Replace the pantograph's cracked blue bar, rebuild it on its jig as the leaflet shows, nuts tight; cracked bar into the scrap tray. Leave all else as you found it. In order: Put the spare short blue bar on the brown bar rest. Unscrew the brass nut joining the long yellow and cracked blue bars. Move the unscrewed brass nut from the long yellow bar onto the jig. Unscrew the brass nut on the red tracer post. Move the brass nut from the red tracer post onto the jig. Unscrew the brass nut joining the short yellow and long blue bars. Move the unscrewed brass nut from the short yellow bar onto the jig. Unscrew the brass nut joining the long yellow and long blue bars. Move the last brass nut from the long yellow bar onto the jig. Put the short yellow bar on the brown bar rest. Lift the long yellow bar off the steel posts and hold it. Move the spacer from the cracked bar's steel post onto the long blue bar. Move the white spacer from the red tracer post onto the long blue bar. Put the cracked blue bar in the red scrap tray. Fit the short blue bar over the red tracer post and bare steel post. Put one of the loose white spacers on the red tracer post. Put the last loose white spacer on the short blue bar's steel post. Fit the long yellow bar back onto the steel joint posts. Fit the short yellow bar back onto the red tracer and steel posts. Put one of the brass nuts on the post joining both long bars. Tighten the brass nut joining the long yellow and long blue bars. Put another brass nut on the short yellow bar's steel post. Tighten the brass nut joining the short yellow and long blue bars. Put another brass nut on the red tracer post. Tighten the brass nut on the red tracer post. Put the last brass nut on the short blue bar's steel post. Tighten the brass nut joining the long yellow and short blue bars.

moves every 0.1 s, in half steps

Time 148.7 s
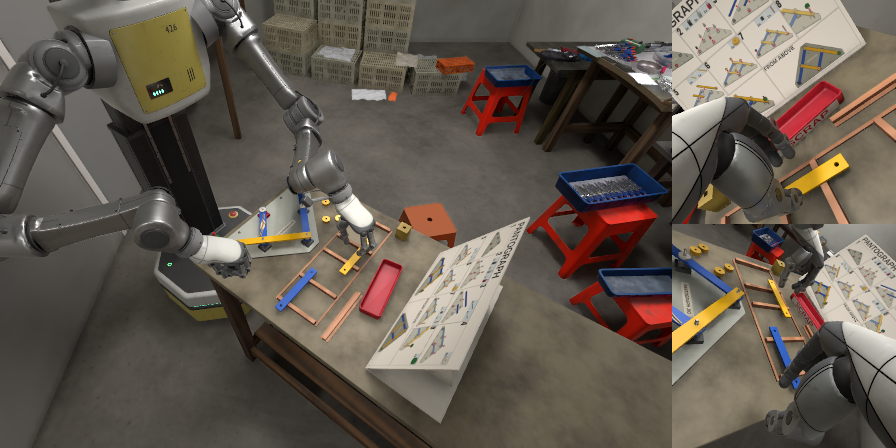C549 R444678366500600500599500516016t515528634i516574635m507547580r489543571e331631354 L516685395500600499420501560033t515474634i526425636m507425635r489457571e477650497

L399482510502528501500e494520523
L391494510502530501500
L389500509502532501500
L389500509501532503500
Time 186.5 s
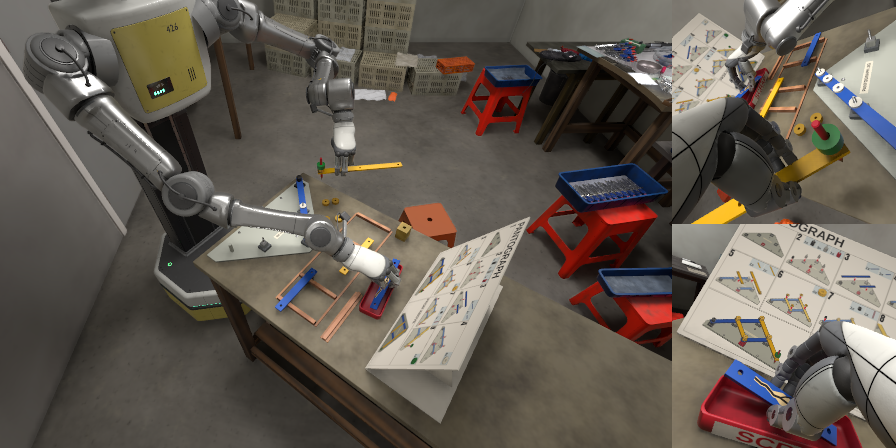C549 R540695374543590503577465447016t516533634i526565636m507566636r489546560e413648404 L508678467500600500484500599016t516468634i526436635m507435635r489453561e489633578

Rt501503499i500498499m500498499 Lt498484495
Rt500499500i500501500m500501500 Lt498484496
Lt498484496
Ri500501500m500501500 Lt498484495
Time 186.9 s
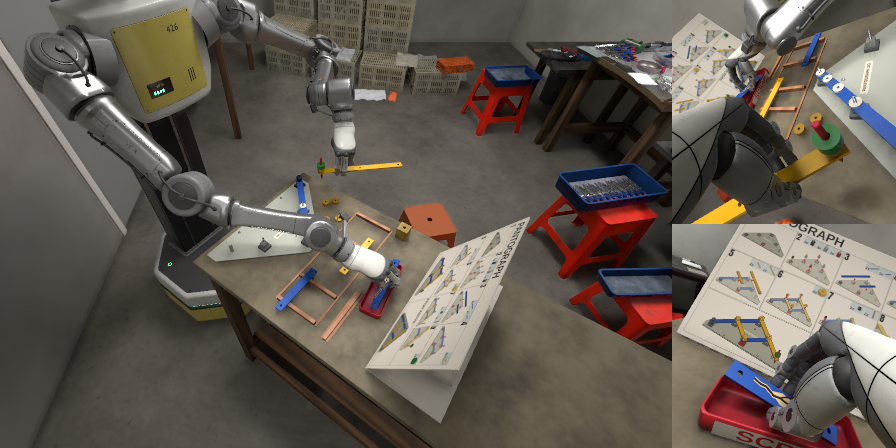C549 R540695374543590503577465447020t515531634i526567636m507567636r489546560e413648404 L508678467500600500484500599016t515468634i526436635m507435635r489453561e489633578

Rt500499500i500501500m500501500 Lt498484495
Rt500497500i500503500m500503500 Lt498484495
Rt499494500i500506500m500507500r500499503 Lt498484495
Rt499496500r500499506 Lt498484495
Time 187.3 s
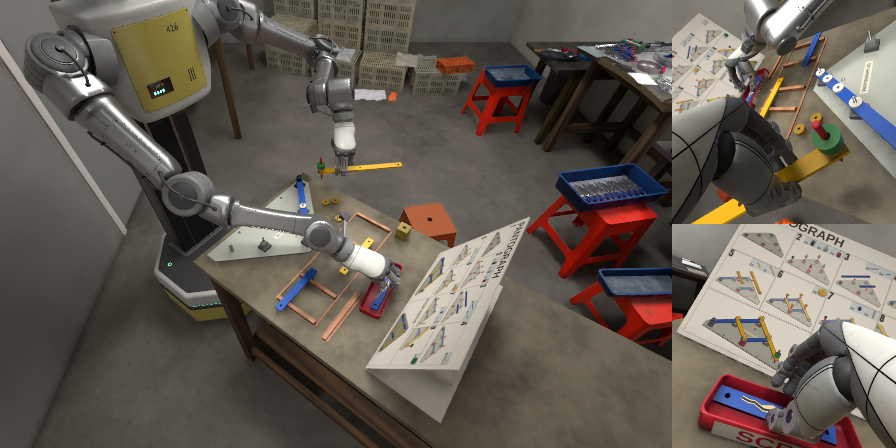C549 R540695374543590503577465447026t515528634i526570636m507570636r489546560e413648404 L508678467500600500484500599016t516468634i526436635m507435635r489453561e489633578

Rt500499500m500503499r500499507 Lt498484495
Rt500502500r500499506 Lt498484495
Ri499500500r500499505 Lt498484495
R497494501r500499504 Lt498484495
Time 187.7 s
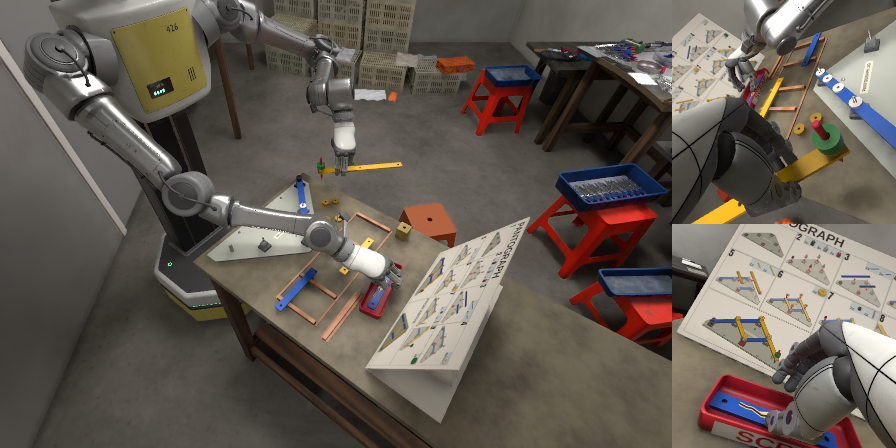C549 R540695374543590503577465447029t515528634i526573636m507573635r489544569e413648404 L508678467500600500484500599016t516468634i526436635m507435635r489453561e489633578

R497482501 Lt498484496i499507498
R494468500 Lt498484496
R478452497501502503500 Lt498484495
R459444497499502508500 Lt498484495
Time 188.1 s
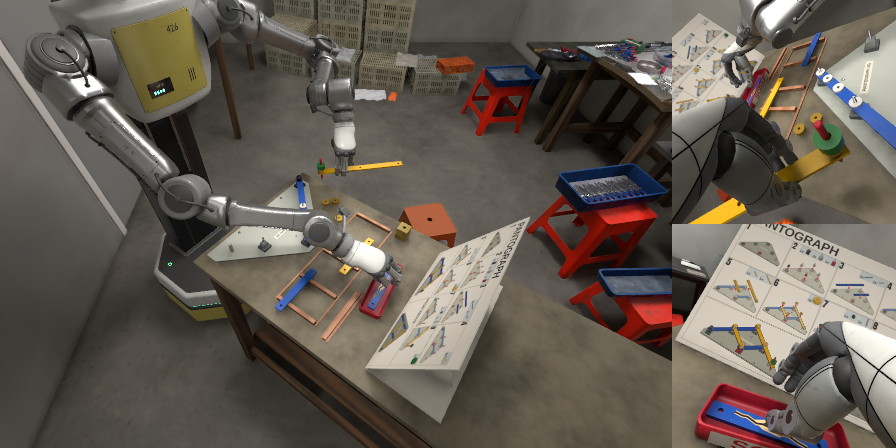C549 R539689374543590503577466446029t515528634i525573636m507573635r489544571e410649401 L508678467500600500484500599016t516468634i526435635m507435635r489453561e489633578

R432460496499502515500 Lt498484495
R409482495499502521500e441520450 Lt498484495
R399496493501502523500e438518452 Lt498484495
R399498493500502525500 Lt498484495
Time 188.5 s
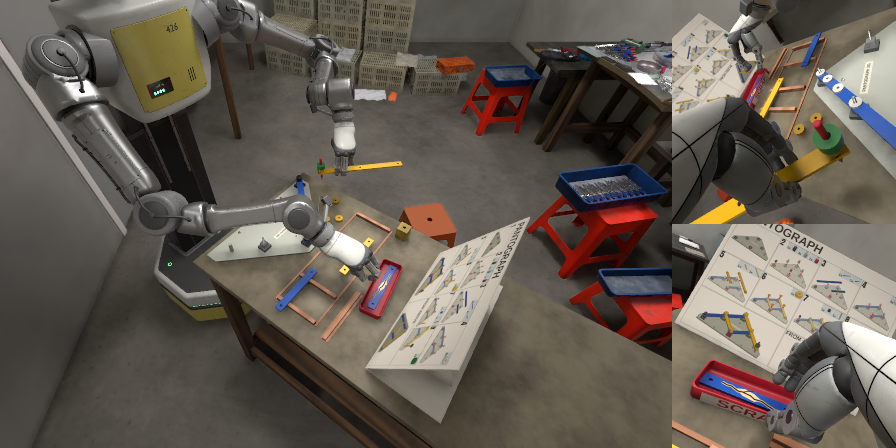C549 R524684373533594502579473445029t515528634i525573636m507573635r489544571e397654391 L508678467500600500484500599016t516468634i526435635m507435635r489453561e489633578

R398498495500502525500 Lt498484495
R396498495498502525500 Lt498484495
R397500493498502525500 Lt498484495
R399500491500504525500 Lt498484495
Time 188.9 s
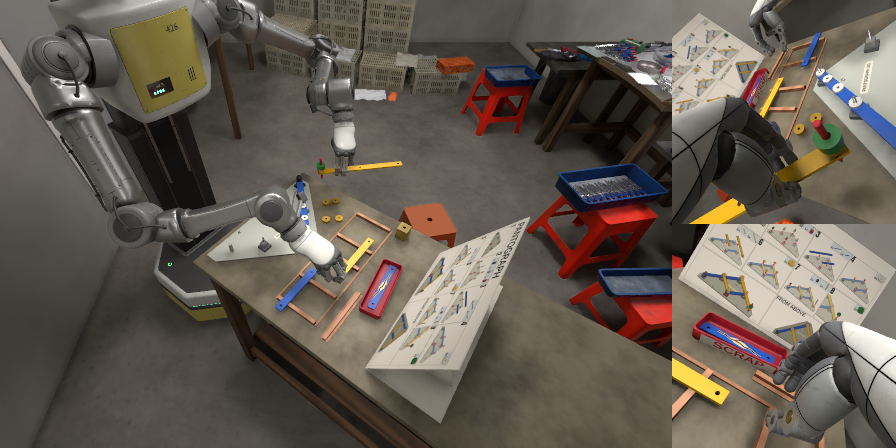C549 R499684372515599500582488444029t515528634i525573636m507573635r489544571e384657384 L508678467500600500484500599016t516468634i526435635m507435635r489453561e489633578

R405504493500504525500e456502473 Lt498484495
R418510493499502521500 Lt498484495
R449522495499500515500 Lt498484495
R477526499 Lt498484495
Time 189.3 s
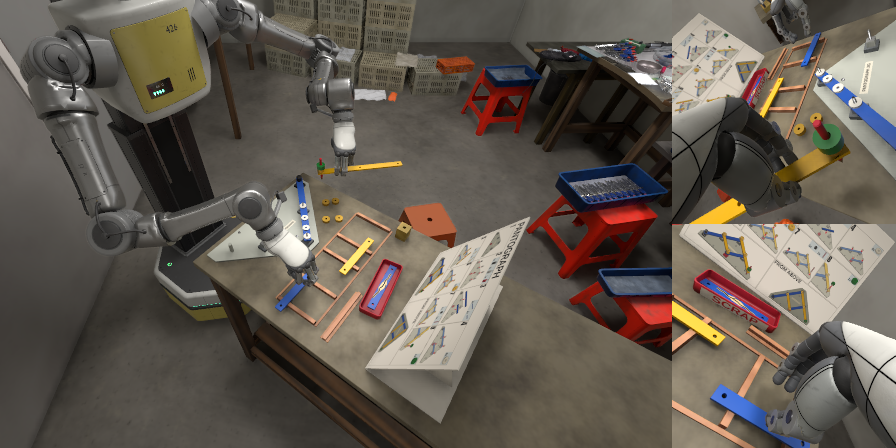C549 R483686371501600499582498442029t515528634i525573636m507573635r489544571e375659380 L508678467500600500484500599016t516468634i526435635m507435635r489453561e489633578

R494518500 Lt498484495
R498506499 Lt498484495
Lt498484495
Lt498484495i498508497
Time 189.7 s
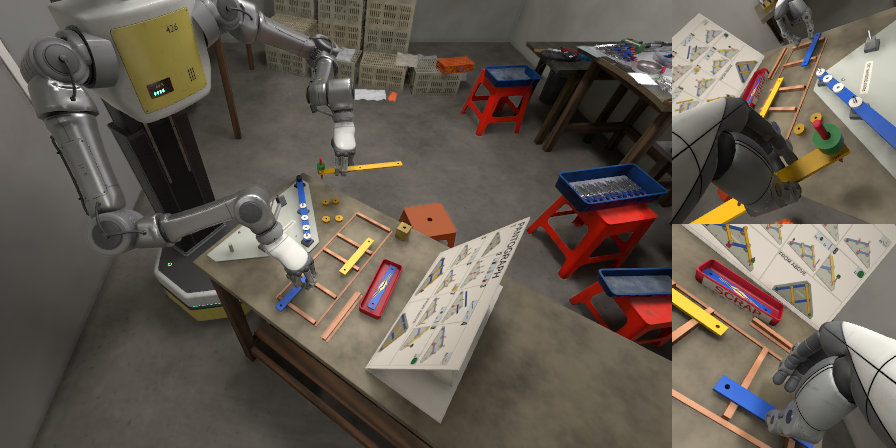C549 R482689371500600499582500442029t515528634i525573636m507573635r489544571e375659381 L508678467500600500484500599016t516468634i526435635m507435635r489453561e489633578

R497500501 Lt499484495
R497510501 Lt499484495
R497522501501502498500 Lt499484495
R497534501 Lt499484495
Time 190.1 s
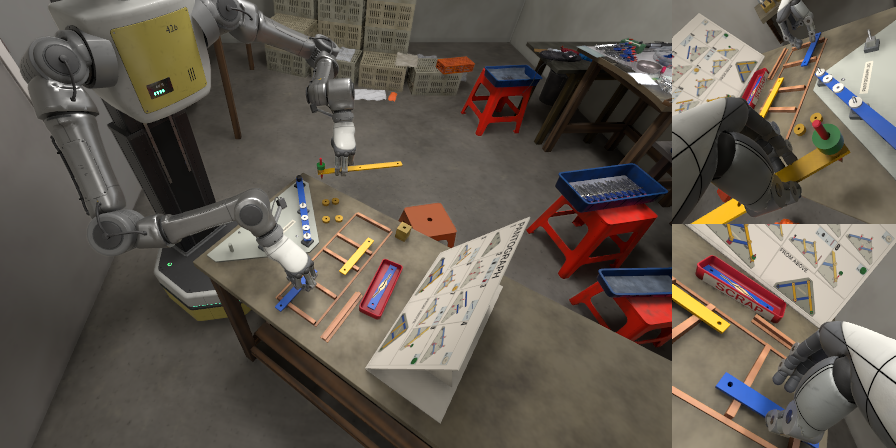C549 R482692371501600500581499442029t515528634i525573636m507573635r489544571e374660382 L508678467500600500484500599016t516468634i525436635m507435635r489453561e489633578

R496542501 Lt499484495
R496536501 Lt499484495
R496524501 Lt499484495
R497510501 Lt499484495
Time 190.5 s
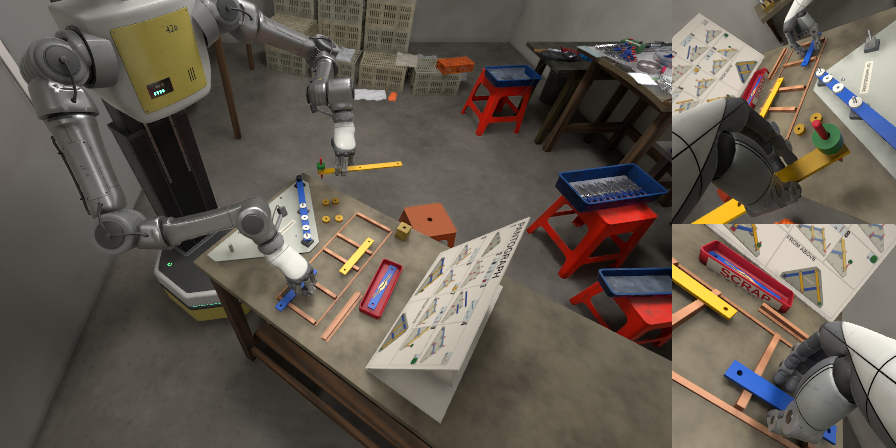C549 R482700371501600500581499442029t515528634i525573636m507573635r489544571e373663384 L508678467500600500484500599016t516468634i525436635m507435635r489453561e489633578

Lt499484495
R498498499 Lt499484495
Lt499484496m499507498
Lt499484496
Lt499484495
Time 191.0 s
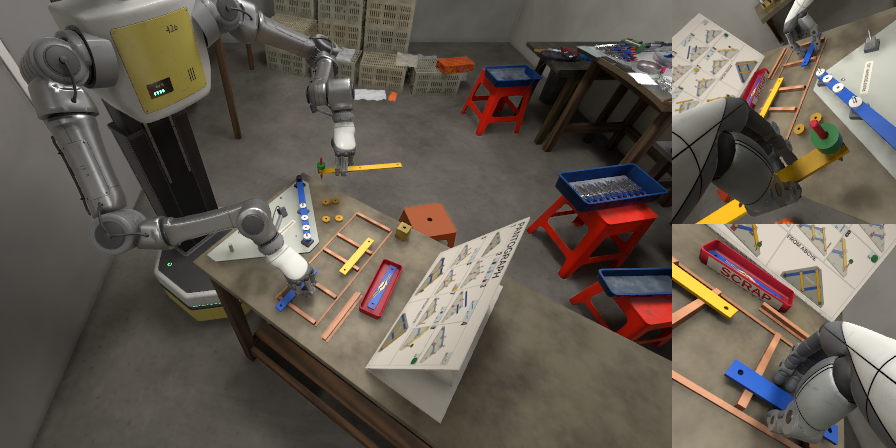C549 R482700371501600500581499442029t515528634i525573636m507573635r489544571e373663384 L508678467500600500484500599016t516468634i525436635m507435635r489453561e489633578

Lt499484495
R498500499 Lt499484495
Lt499484495
Lt499484495
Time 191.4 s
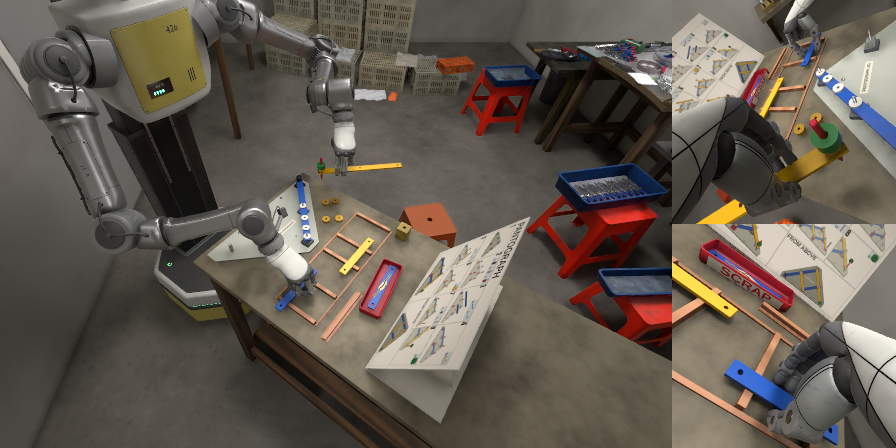C549 R482700371501600500581499442029t515528634i525573636m507573635r489544571e373663384 L508678467500600500484500599016t516468634i525435635m507435636r489453561e489633578

Lt499484495
Lt498484495
Rt501504500i500496500m500497500 Lt498484495
Rt501505500i500494500m500495500 Lt498484496
Rt501505500i500494500 Lt498484496
Rt501505500i500494500m500495500 Lt498484496m499507497
